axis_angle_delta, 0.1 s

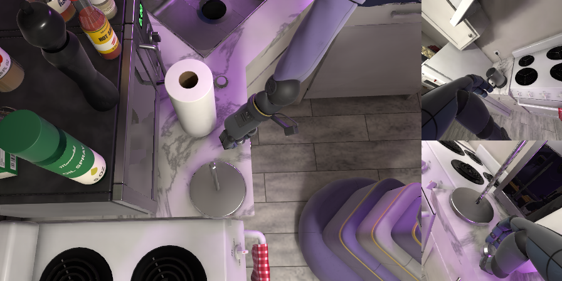R 257 -598 30, -1 -1 -100, 91 -41 -1, 23, tips 17 19 105, 26 58 106, 7 58 106. L 436 -49 511, 0 0 -100, -100 0 0, 83, tips 17 11 104, 26 -92 107, 7 -92 107. Camera 458 -449 800, -18 -25 -95, -69 72 -5

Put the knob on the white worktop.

right position: 0.0 -0.1 -0.2; gripper: 0.9; thumb: 0.1 1.4 -0.3; index: 0.0 -1.0 -0.3; middle: 0.0 -0.5 -0.1
left position: 0.0 0.0 0.0; rotation: -0.68 -0.73 -0.13 0.1
